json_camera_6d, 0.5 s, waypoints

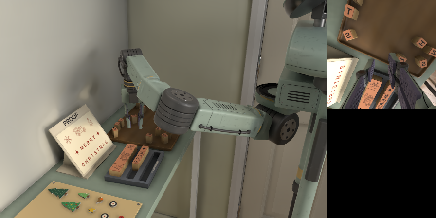R -109 51 1185, 0 91 42, 99 -6 12, 28. Base. Camera 633, 0 -91 -42
{"arm": {"position": [-0.109, 0.051, 1.185], "rotation": [-0.136, -0.413, 0.901, 0.991, -0.060, 0.122], "gripper": 0.028}, "base": [0.000, 0.000, 0.000]}

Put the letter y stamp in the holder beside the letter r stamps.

{"arm": {"position": [-0.120, 0.002, 1.321], "rotation": [-0.422, -0.384, 0.821, 0.907, -0.174, 0.384], "gripper": 0.028}, "base": [0.000, 0.000, 0.000]}
